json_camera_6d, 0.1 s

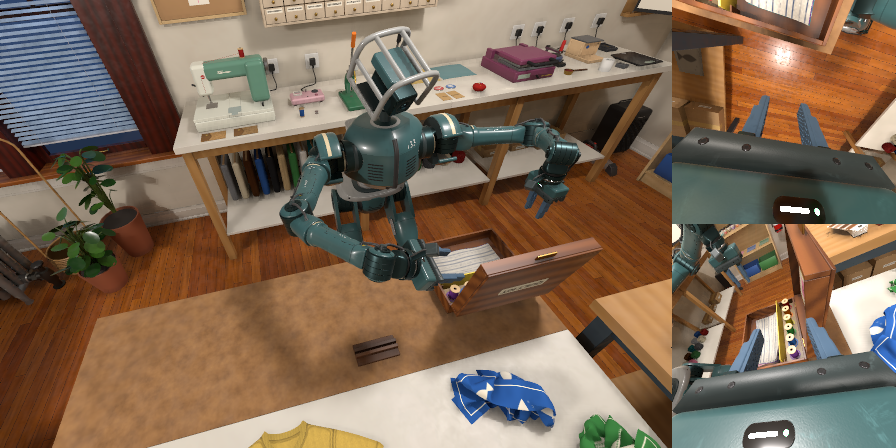R 277 97 756, 90 6 44, 24 77 -60, 60. L 638 -45 1011, 7 72 69, -25 -66 71, 40. Base. Camera 864, -6 -72 -69
{"right": {"position": [0.277, 0.097, 0.756], "rotation": [0.374, -0.640, -0.671, 0.242, 0.766, -0.596], "gripper": 0.060}, "left": {"position": [0.638, -0.045, 1.011], "rotation": [-0.966, 0.224, -0.132, -0.250, -0.659, 0.710], "gripper": 0.040}, "base": [0.000, 0.000, 0.000]}

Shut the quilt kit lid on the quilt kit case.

{"right": {"position": [0.285, 0.110, 0.725], "rotation": [0.274, -0.634, -0.723, 0.252, 0.773, -0.583], "gripper": 0.063}, "left": {"position": [0.646, -0.055, 1.018], "rotation": [-0.966, 0.224, -0.131, -0.250, -0.660, 0.708], "gripper": 0.040}, "base": [0.000, 0.000, 0.000]}
